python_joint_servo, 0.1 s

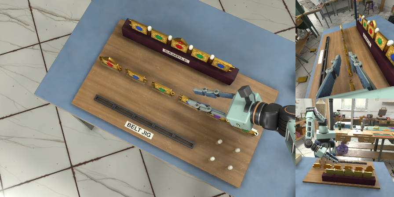R joints 21 59 9 79 62 60 50, 670 67 120, 27 80 -54, 95 -32 0, 29. Torso joints 436. Base. Camera 408 189 1039, 25 3 -97, 12 -99 0
arm.servo_j([0.367, 1.031, 0.151, 1.385, 1.085, 1.044, 0.873])
arm.gripper.move(0.029)
torso.move(0.436)
base.move(0.000, 0.000, 0.000)

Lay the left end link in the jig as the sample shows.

arm.servo_j([0.391, 1.065, 0.154, 1.395, 1.098, 1.027, 0.828])
